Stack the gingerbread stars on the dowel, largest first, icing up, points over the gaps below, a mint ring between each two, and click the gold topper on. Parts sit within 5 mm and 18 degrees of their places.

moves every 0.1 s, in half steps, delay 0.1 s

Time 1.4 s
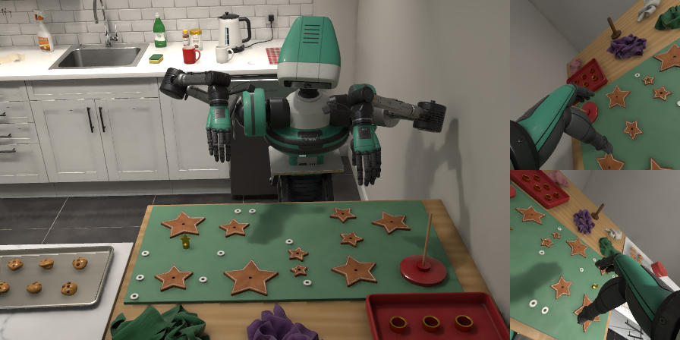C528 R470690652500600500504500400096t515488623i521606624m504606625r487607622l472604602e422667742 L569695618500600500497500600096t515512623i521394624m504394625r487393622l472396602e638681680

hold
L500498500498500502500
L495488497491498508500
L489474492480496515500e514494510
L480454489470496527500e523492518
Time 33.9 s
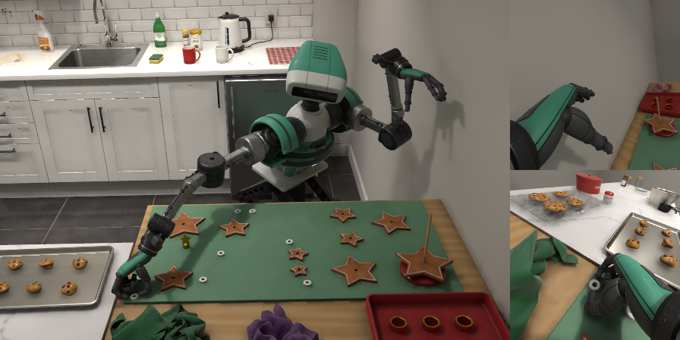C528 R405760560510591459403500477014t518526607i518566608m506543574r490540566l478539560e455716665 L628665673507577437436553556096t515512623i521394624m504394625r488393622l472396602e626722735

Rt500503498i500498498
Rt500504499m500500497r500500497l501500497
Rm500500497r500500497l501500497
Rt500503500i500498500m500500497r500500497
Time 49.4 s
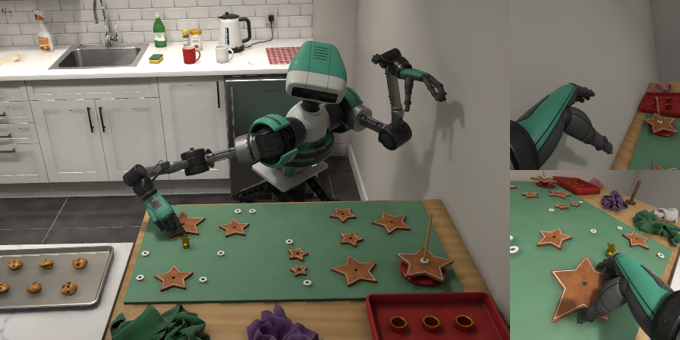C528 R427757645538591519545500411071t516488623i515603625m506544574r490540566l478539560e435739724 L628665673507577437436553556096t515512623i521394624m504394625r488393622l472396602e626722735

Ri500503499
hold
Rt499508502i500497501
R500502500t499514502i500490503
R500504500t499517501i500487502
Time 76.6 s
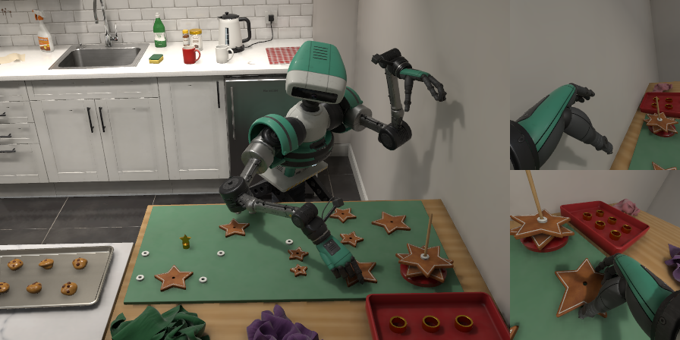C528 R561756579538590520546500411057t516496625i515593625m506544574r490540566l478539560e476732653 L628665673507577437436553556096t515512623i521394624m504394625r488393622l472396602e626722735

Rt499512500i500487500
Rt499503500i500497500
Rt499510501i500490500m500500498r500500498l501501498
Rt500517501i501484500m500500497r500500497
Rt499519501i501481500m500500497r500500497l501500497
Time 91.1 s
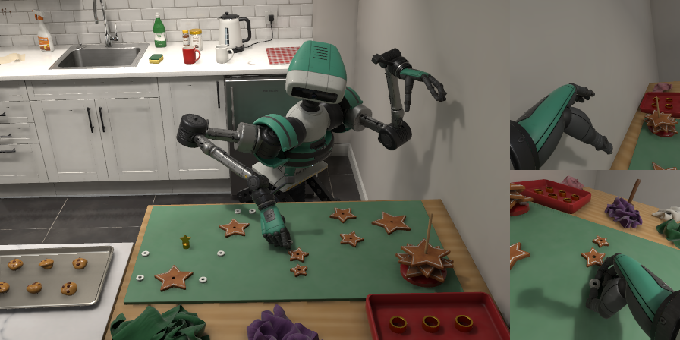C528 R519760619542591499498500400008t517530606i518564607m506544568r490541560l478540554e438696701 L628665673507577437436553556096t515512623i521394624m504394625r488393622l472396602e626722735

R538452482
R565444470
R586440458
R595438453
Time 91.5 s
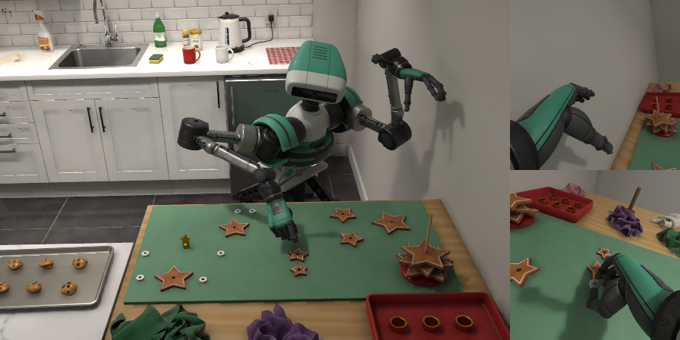C528 R526750615542591499498500400008t517530606i518564607m506544568r490541560l478540554e440697694 L628665673507577437436553556096t515512623i521394624m504394625r488393622l472396602e626722735

R597438453
R597436455
R595438455t501502499i500498499
R597438455i500497499e618596392
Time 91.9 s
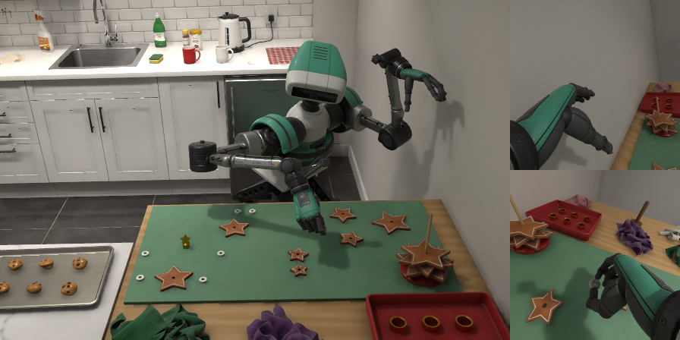C528 R546737606542591500499500400008t517530606i518564607m506544568r490541560l478540554e451709670 L628665673507577437436553556096t515512623i521394624m504394625r488393622l472396602e626722735

R597438455t501503499r500500499
R600436456m500501499l501500499
R600438456t500504499i500497499m500501498r499501498
R600438456l500501498
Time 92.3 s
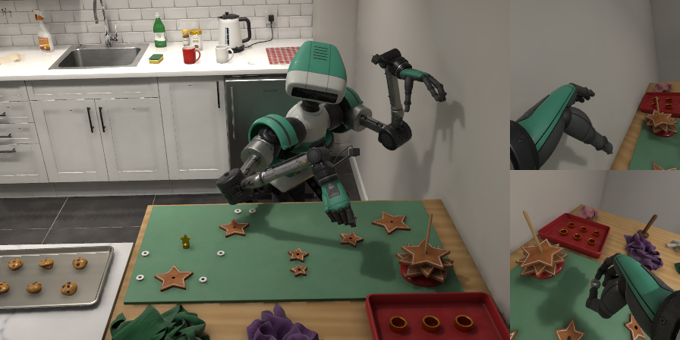C528 R566724596542591500498501400008t518531606i518563607m506544567r490541560l479540554e479725650 L628665673507577437436553556096t515512623i521394624m504394625r488393622l472396602e626722735

R599436454m500500498
R599438454i501496499r500500499
R599442454e621434504
R595456455e612430515
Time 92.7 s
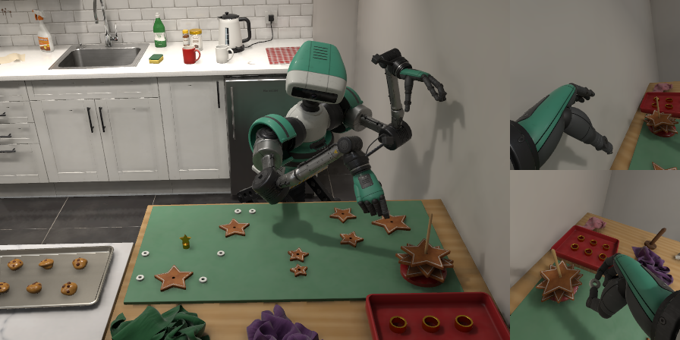C528 R587711586542591501499501400007t517532606i518563607m506544565r490542558l478541552e508719645 L628665673507577437436553556096t515512623i521394624m504394625r488393622l472396602e626722735

R589470455
R570488464
R545496475
R520498486
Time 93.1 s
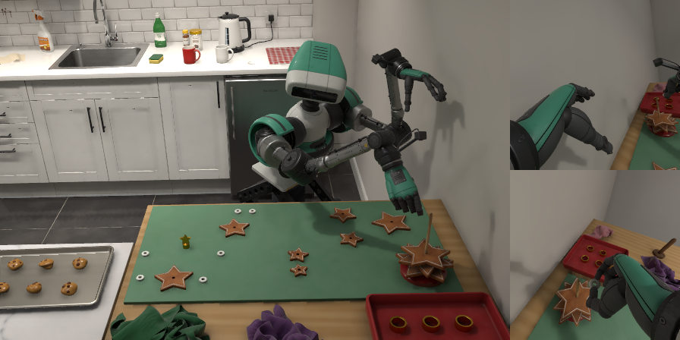C528 R606705578542591501499502400007t517532606i518562607m506544565r490542558l478541552e530706651 L628665673507577437436553556096t515512623i521394624m504394625r488393622l472396602e626722735

R505496491t501503499i500497499
R500496496t501502499i500498499m500500501
Rm500500502r500500501l501499501
Rr500500502l501499502
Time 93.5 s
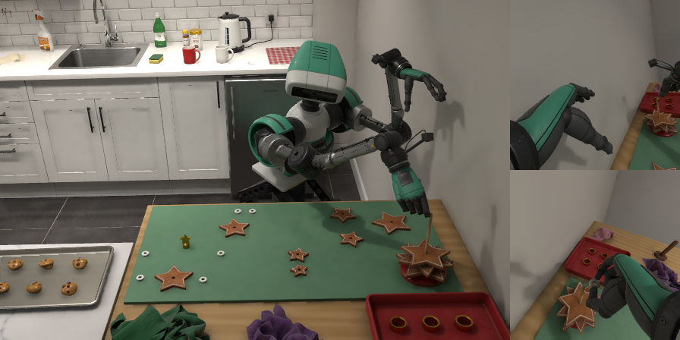C528 R609705576542591500499500400007t518532606i518563607m506544565r490542558l478541552e534703653 L628665673507577437436553556096t515512623i521394624m504394625r488393622l472396602e626722735

Rt500502499m500500502
Rr500499501
hold
hold
R506500503
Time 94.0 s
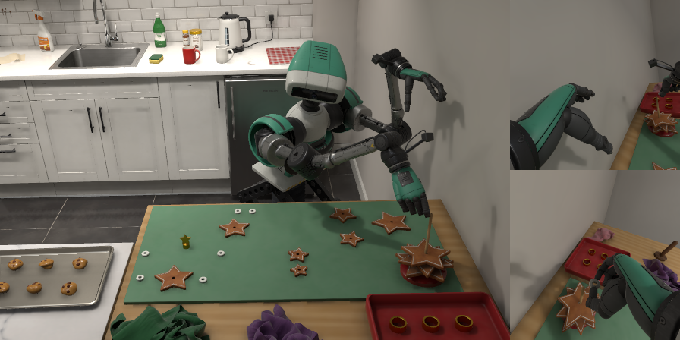C528 R609705576543590499499500400007t518531606i518563607m506544567r490541560l479540554e534703652 L628665673507577437436553556096t515512623i521394624m504394625r488393622l472396602e626722735

R517502506
R523502509
R523502509
R517502508
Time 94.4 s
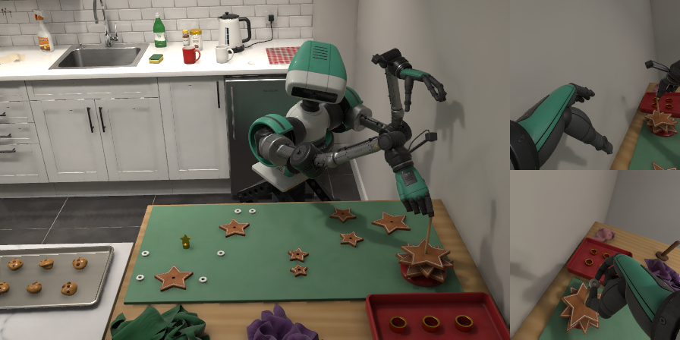C528 R612705577543590499499500400007t518531606i518563607m506544567r490541560l479540554e536703653 L628665673507577437436552556096t515512623i521394624m504394625r488393622l472396602e626722735

R506502503
R500506500
R500510500
R500514502
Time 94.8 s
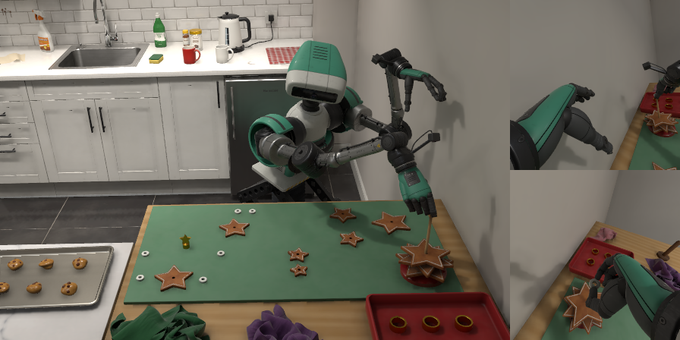C528 R614706578543590499498500400007t518531606i518563607m506544567r490541560l479540554e537703654 L628665673507577437436553556096t515512623i521394624m504394625r488393622l472396602e626722735

R500516502
R498516500
R498514500
R500508500
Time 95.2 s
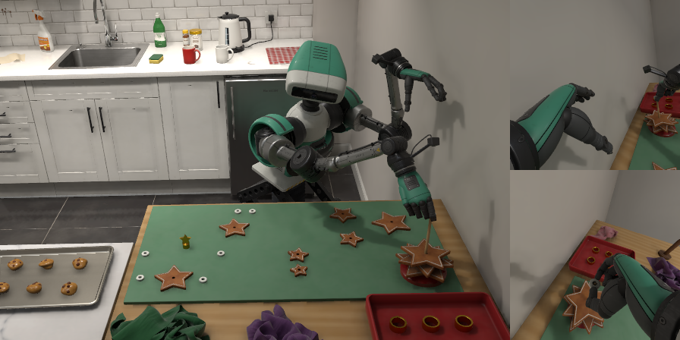C528 R614710578543590499498500400007t518531606i518563607m506544567r490541560l479540554e536706653 L628665673507577437436553556096t515512623i521394624m504394625r488393622l472396602e626722735

R500504500
hold
hold
hold
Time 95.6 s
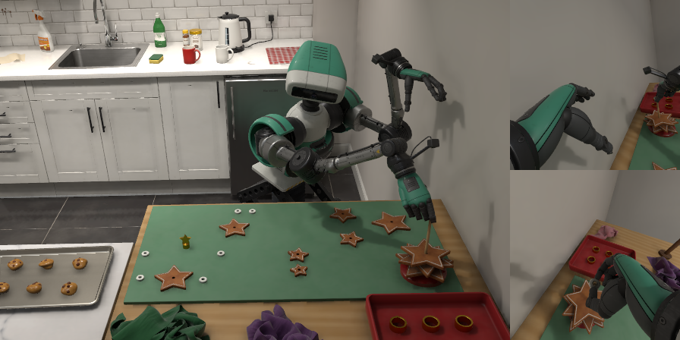C528 R614711578543590499498500400008t518531606i518563608m506544567r490541560l479540554e535707652 L628665673507577437436553556096t515512623i521394624m504394625r488393622l472396602e626722735

hold
R500510500
R500522500
R500542498
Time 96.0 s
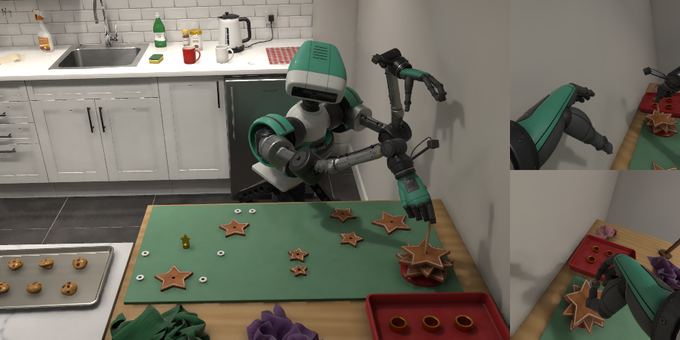C528 R614712578542591499498500400008t518531607i518564608m506544567r490541560l479540554e535708652 L628665673507577437436553556096t515512623i521394624m504394625r488393622l472396602e626722735

R500558498
R500568498
R500570500
R500570500t499504498e477538491
